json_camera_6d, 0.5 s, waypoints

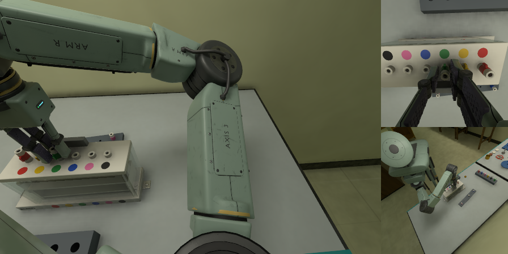R -285 48 368, 0 69 72, -100 3 -3, 20. Base. Head 26 46. Camera 481, 0 -69 -72
{"arm": {"position": [-0.285, 0.048, 0.368], "rotation": [0.041, 0.720, -0.693, -0.999, 0.029, -0.029], "gripper": 0.020}, "base": [0.000, 0.000, 0.000], "head": [0.453, 0.803]}

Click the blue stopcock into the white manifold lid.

{"arm": {"position": [-0.285, 0.038, 0.355], "rotation": [0.050, 0.720, -0.692, -0.999, 0.035, -0.036], "gripper": 0.020}, "base": [0.000, 0.000, 0.000], "head": [0.454, 0.803]}
